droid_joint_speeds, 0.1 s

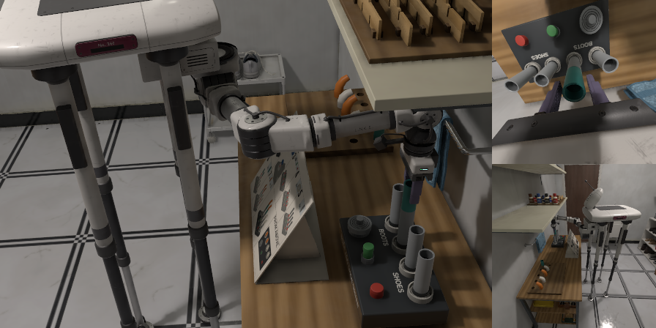R joints 90 97 -84 79 96 -98 2, 616 -454 238, -2 0 -100, 21 98 0, 47. Torso joints 665. Base. Camera 47 -1393 1091, 15 80 -58, 97 -23 -7

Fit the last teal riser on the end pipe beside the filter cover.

[-0.03, 0.12, 0.14, -0.08, 0.08, -0.16, -0.02, 0.57, 0.002, 0.000, 0.000, 0.00]
